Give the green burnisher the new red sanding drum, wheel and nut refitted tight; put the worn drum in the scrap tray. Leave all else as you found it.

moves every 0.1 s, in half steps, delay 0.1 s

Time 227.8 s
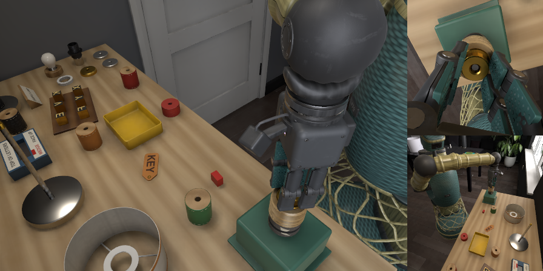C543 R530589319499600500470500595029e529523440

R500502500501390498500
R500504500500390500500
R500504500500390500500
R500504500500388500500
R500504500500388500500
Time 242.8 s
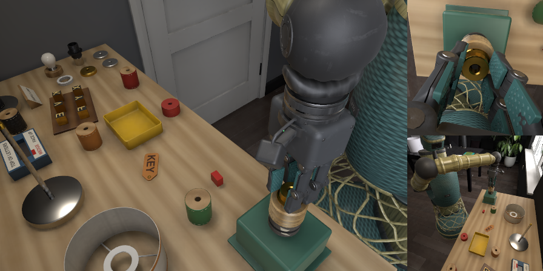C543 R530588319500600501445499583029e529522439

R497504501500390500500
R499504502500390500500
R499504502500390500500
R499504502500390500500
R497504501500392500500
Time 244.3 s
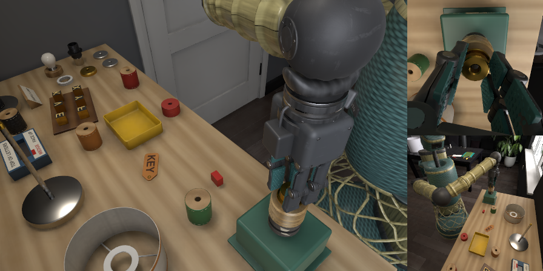C543 R530588319500600500555500416029e510562434

R499506502500394500500
R499506502500394500500
R499506502500410500510e494532489
R499506502500452500500
hold
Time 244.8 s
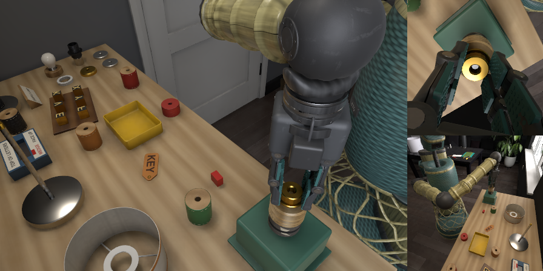C543 R529588319500600500598500482039e509570432

hold
hold
R501500498
hold
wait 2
R500500500500544500500
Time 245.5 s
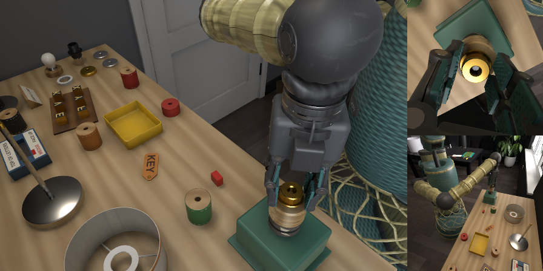C543 R530589319500600500598500482039e509570432

R500500500500588500500
R500498500500604500500
R500498500500604500500e505474509
R500500500500604500500
R500500500500606500500
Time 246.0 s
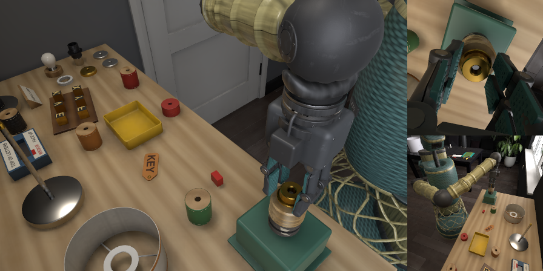C543 R530588319500600500562500422039e510563434

R500498500500604500500
R500500500500604500500
R500500500500606500500
R499498502500606500500e510466511
R502496501498604499500
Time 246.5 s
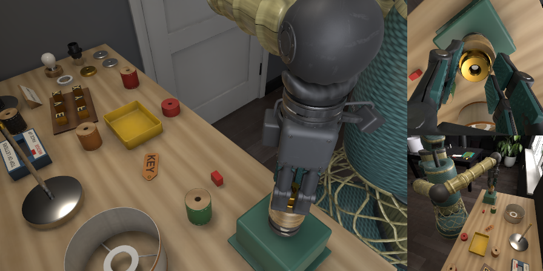C543 R530589319500600500458500409039e513551437

R500500500500604500500
R500500500500604500500
R500498500500604500500
R500498500500606500500
R500498500500608500500
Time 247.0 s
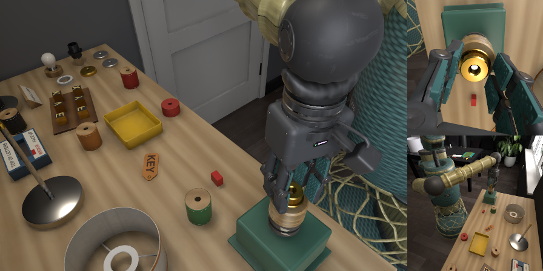C543 R530589319500600501401500486039e519539439

R502498501498608499500
R500498500498610499500e528452506
R500498500500610500500
R500498500500610500500
R502498501500610500500
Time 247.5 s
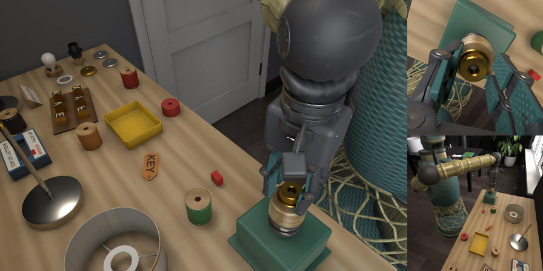C543 R529589319500600500438500578039e527524440

R500498500500610500500
R501498498500608500500
R501498498500608500500
R500498500500610500500
R500498500498610499500
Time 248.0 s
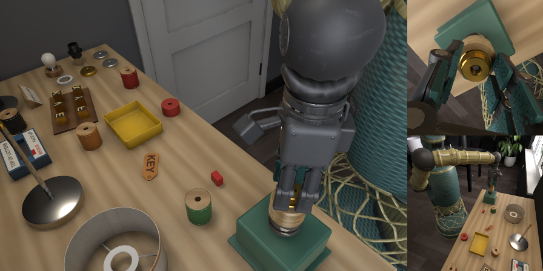C543 R530589319500600500536500593039e541508437

R502498501498610499500
R502498501500610500500
R501498498500592500500
R501498498500548500500
R497500501500514500500
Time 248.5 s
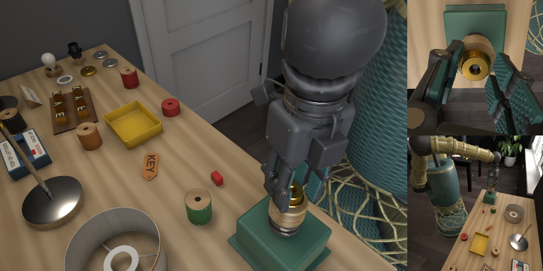C543 R530589319500600500595500530039e555497433

hold
R500500500500498500461
hold
R500500500500500500500
hold
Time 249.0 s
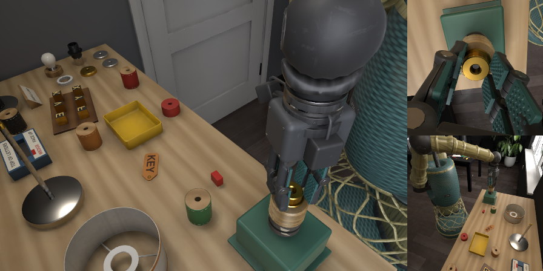C543 R530589319500600500597500524029e556497432

R500500500500482500500
R500500500500440500500
R498500499500404500500
R498500499500392500500
R498502499500390500500
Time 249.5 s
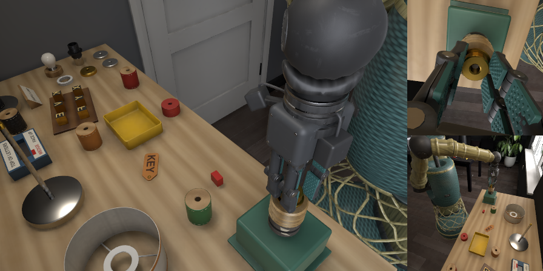C543 R530588319500600501573500569029e545505436

R498502499498388499500
R498502499498390499500
R498502499498390499500
R498502499498390499500
R498504499498390499500
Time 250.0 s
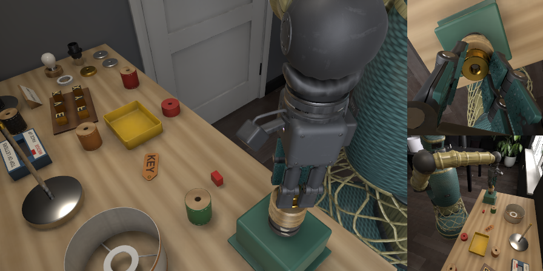C543 R530588319500600501488499599029e533518439

R498504499500388500500
R498504499500388500500
R499504502498390499500
R499504502498390499500
R497504501500390500500
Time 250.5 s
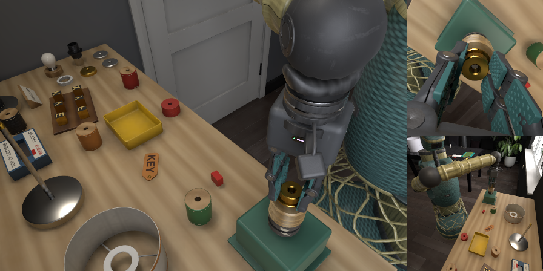C543 R530588319500600500404500529029e520536440

R497504501500392500500
R497506501500394500500
R499506502500394500500
R499506502500396500500
R497506501500396500500e481552489
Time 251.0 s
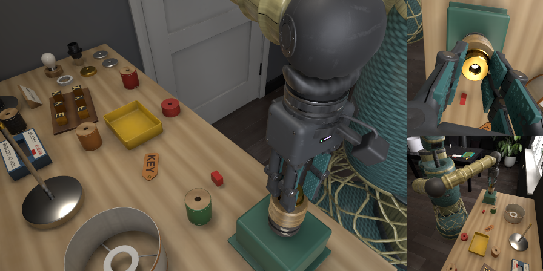C543 R530588319500600500419500442029e515546438

R499506502500394500500
R499506502500394500500
R499506502500394500500
R499506502500394500500
R499506502500394500500
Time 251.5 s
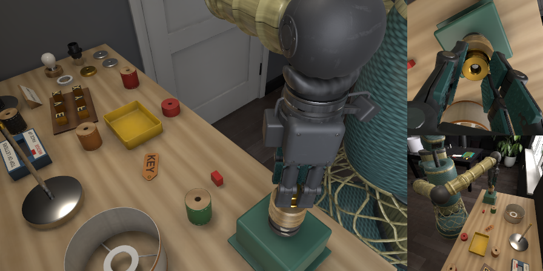C543 R530587319500600500514500401029e511560435

R499506502500394500500
R499506502500394500500e491540490
R499506502500396500500
R499506502500396500510
R499508502500422500500
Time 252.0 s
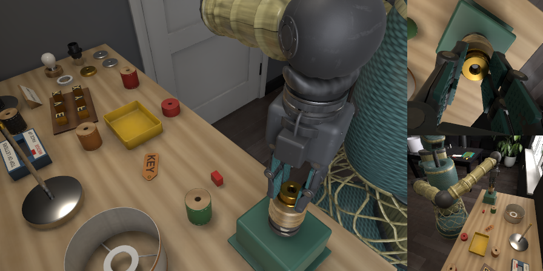C543 R530587319500600500591500458029e509568432

R500506500500464500500
hold
hold
hold
R500500500500508500500
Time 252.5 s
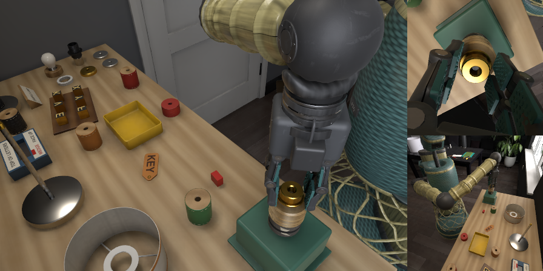C543 R530588319500600500598500482039e509570432

R500498500500544500500
R500498500500584500500e502482510
R500500500500602500500
R500500500500604500500
R500498500500604500500
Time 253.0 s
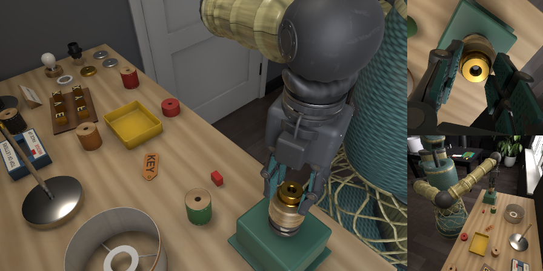C543 R530588319500600500569500428039e510564434

R500498500500604500500e507472510
R500500500500604500500
R500500500500606500500
R502498501500606500500
R502498501498604499500
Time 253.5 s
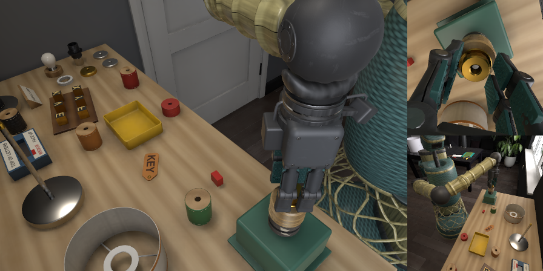C543 R530588319500600500477500403039e513554436

R500500500500604500500e511466509
R500498500500604500500
R500500500500606500500
R500498500500604500500
R500498500498604499500
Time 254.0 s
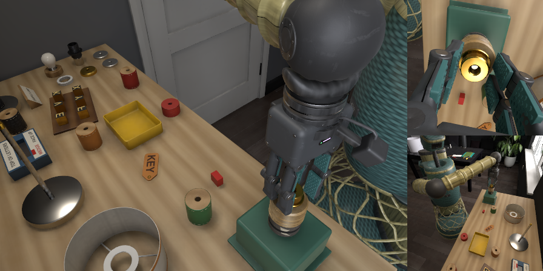C543 R530588319500600500410500457039e516545438

R500498500498604499500
R500498500500606500500
R500498500500608500500e525454502
R500498500500610500500
R500500500500608500500
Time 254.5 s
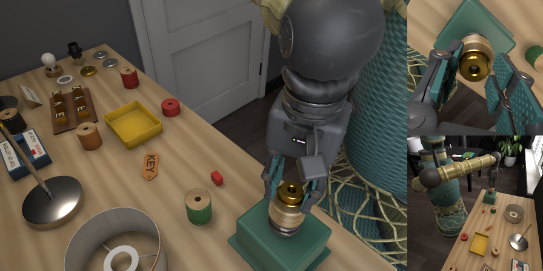C543 R530588319500600500422500562039e524529440

R502498501500608500500
R502498501498610499500
R500498500498610499500
R500498500500610500500
R501498498501610498500
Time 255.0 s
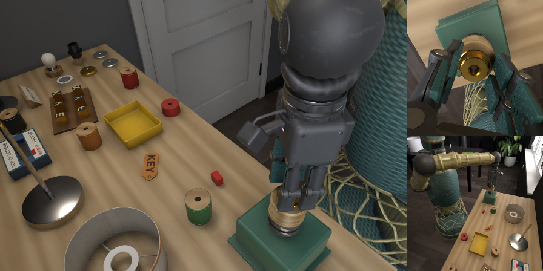C543 R530588319500600500514500599039e536513439

R500498500500610500500
R499498502500610500500
R502498501500608500500
R501498498500596500500
R501498498500554500500
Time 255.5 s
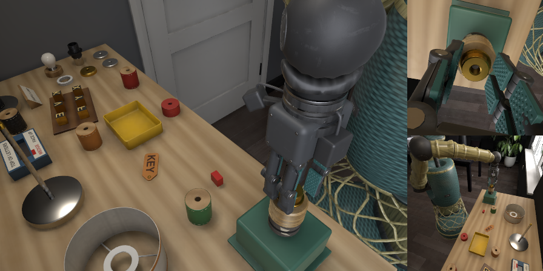C543 R530588319500600500592500538039e553499433

R500500500500516500500
hold
R500500500500498500461
hold
R500500500
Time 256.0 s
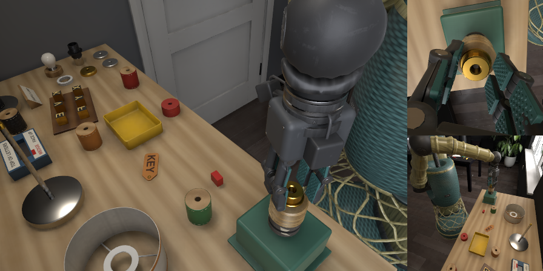C543 R530588319500600500597500524031e554498433

hold
R500500500500488500500
R500502500500450500500
R499502502500416500500
R497502501500404500500
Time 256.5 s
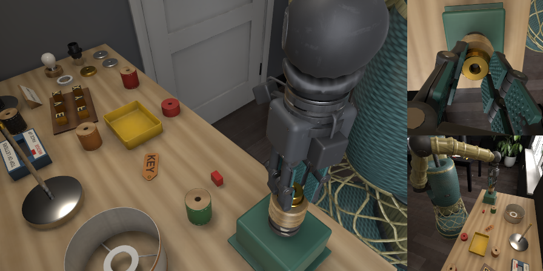C543 R530588319500600501588500548029e548503435

R497502501498400499500
R497502501498400499500
R497502501500400500500
R498502499500400500500
R498504499500400500500
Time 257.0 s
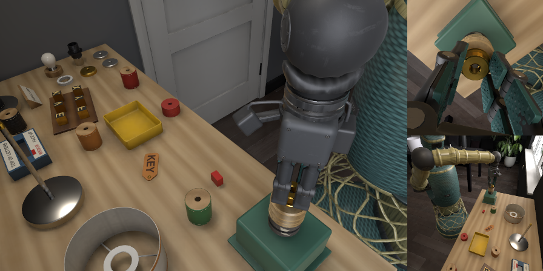C543 R530588319500600500513500599029e533517439

R497504501500400500500
R497504501500400500500
R497504501500400500500
R498504499500400500500
R498504499500400500500
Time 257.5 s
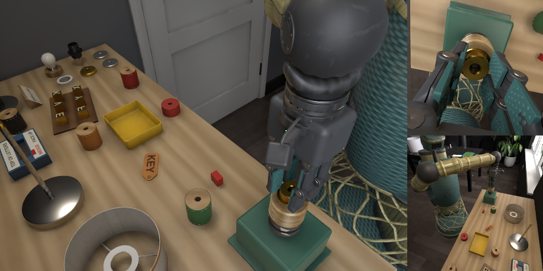C543 R530587319500600500428500569029e523531440

R498504499500400500500
R497506501500400500500
R497506501500400500500
R500506500500400500500
R498504499500412500500
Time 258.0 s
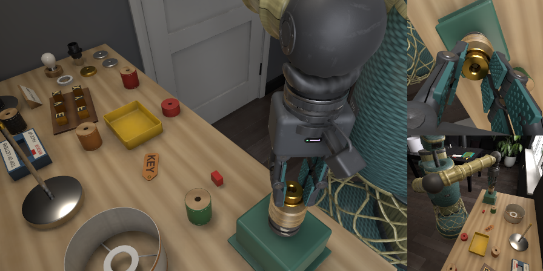C543 R530587319500600500402500482029e517543439

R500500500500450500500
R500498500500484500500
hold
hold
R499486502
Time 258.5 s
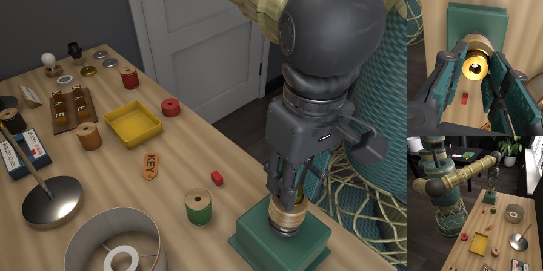C543 R530587319500600500412500452029e515546438

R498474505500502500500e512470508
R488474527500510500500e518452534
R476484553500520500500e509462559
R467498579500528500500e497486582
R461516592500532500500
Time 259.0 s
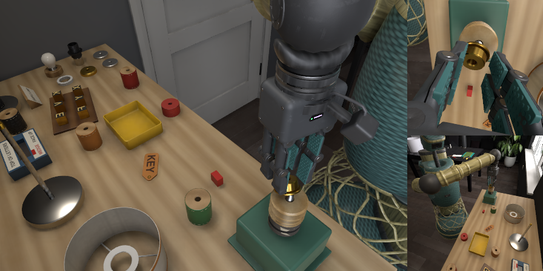C543 R526583327500600500408500462030e517538450

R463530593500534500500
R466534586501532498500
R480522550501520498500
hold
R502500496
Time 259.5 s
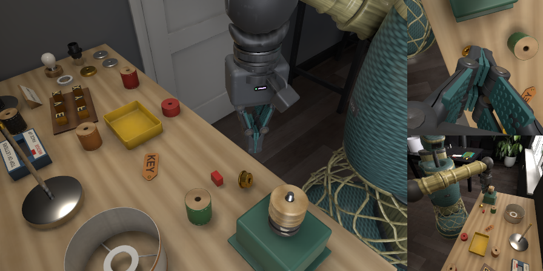C543 R518589347500600499401500486000e516540468

hold
hold
R510520502500496500515
R521544503502490501540
R525568507502484501500
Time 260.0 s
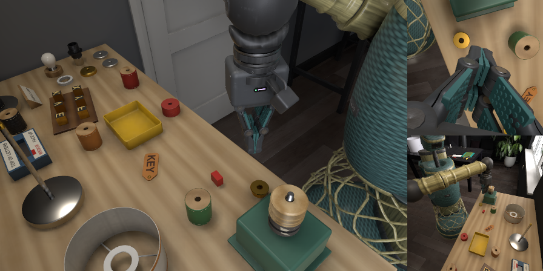C543 R519591347500600500401500485000e516540468

R528584506500480500540
R524592504498480499500
R519588502500480500500
R514570502500484500500
R508548501500490500500e487534501
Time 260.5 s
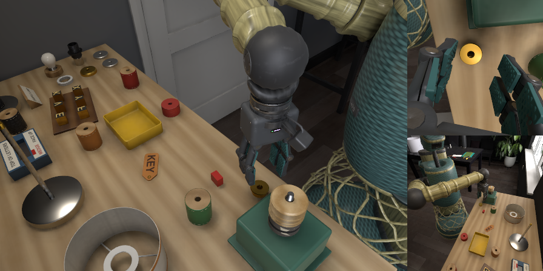C543 R526615348500600500406500466052e511552468

R502524501e491524500
R500508500e497508501
Re502496501
hold
R500502500
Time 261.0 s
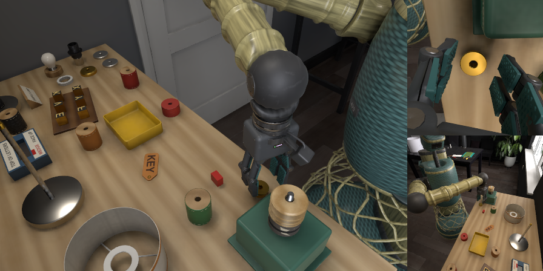C543 R526619348500600500407500463052e510555468

R499520497
R499540497
R501546498
R501542498
R500526500
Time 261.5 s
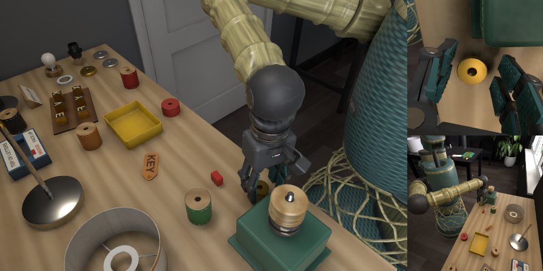C543 R526628348500600500407500464052e508559467

hold
R502498501
R503498499500500500460
R500500500500500500460
R500500500500500500460
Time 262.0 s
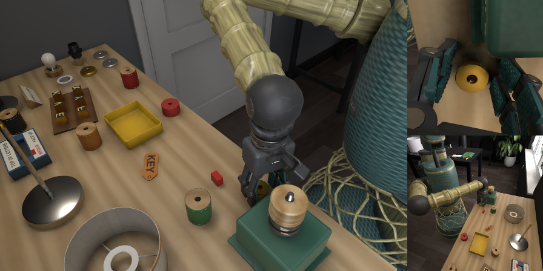C543 R526630348500600500407500464049e508559467

R500500500500500500490
R500500500500500500490
R500500500500500500490
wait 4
R499482502498500499500
R498466505496502498500
R490460513486512496500
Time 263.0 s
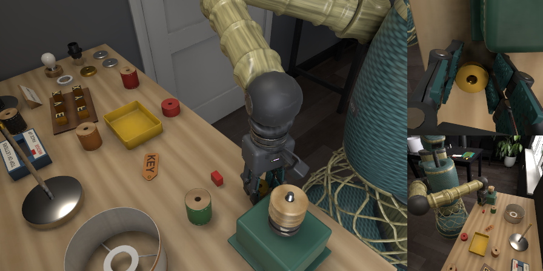C543 R526627348500600499407500464039e508559467

R481466522479522493500
R476474529474526490500
R475478531473526492500e504534589
R475482533473526497500e508536591
R470486533473528497500e512534591
